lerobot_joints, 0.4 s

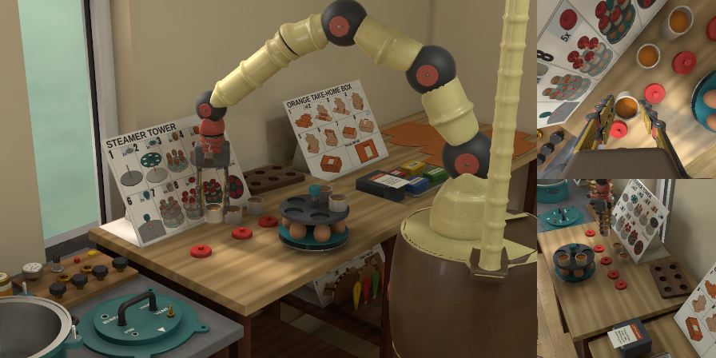R joints 5 28 26 76 0 50 70, 688 -58 89, 0 0 -100, -97 -26 0, 48. Torso joints 226. Base. Camera 76 1824 928, 22 -91 -36, -97 -24 0
{"j1.pos": 5.2, "j2.pos": 27.6, "j3.pos": 26.4, "j4.pos": 75.9, "j5.pos": 0.1, "j6.pos": 49.7, "j7.pos": 69.8, "grip.pos": 36, "t1.pos": 225.9, "forward.pos": 0.0, "left.pos": 0.0, "turn_left.pos": 0.0}

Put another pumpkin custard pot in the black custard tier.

{"j1.pos": 2.5, "j2.pos": 14.6, "j3.pos": 29.3, "j4.pos": 88.3, "j5.pos": 0.2, "j6.pos": 47.7, "j7.pos": 72.4, "grip.pos": 32, "t1.pos": 225.9, "forward.pos": 0.0, "left.pos": -0.1, "turn_left.pos": 0.0}
